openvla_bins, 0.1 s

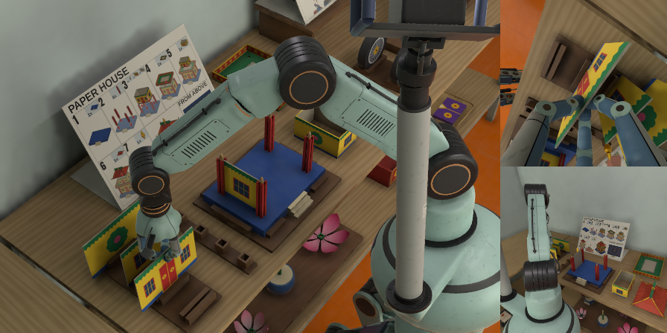R -183 188 1561, 3 71 70, -79 -42 46, 0, tips 0 -8 146, 5 5 145, -5 5 146. Base. Camera 1394, 0 -69 -72

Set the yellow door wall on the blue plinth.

129 117 120 128 128 128 52 128 128 128 128 128 128 128 128 128 128 128 128
